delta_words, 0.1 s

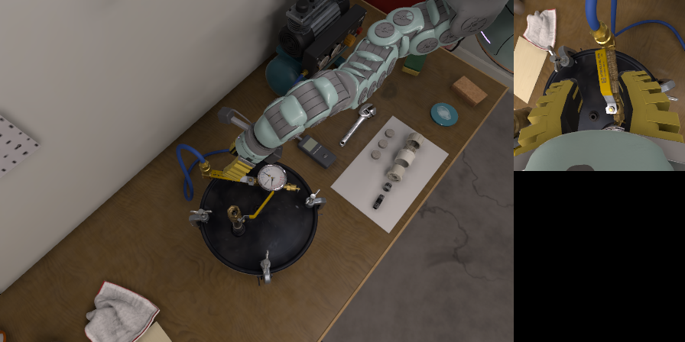R -48 670 299, -54 84 -8, 18 20 96, 39. Camera 1112, 0 92 38, 100 0 0

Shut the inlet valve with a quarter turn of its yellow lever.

R down 8 tipaway 0 close 1
